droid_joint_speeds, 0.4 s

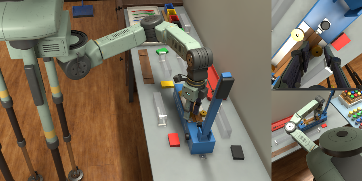R joints -25 99 76 102 78 101 147, 658 -225 100, 0 0 -100, -73 -68 0, 34. Torso joints 585. Base. Camera 354 -1019 921, 9 75 -66, 99 -11 1

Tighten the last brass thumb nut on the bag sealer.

[-0.01, 0.11, 0.02, -0.03, -0.09, -0.04, 0.02, 0.72, 0.000, 0.000, 0.000, 0.000]
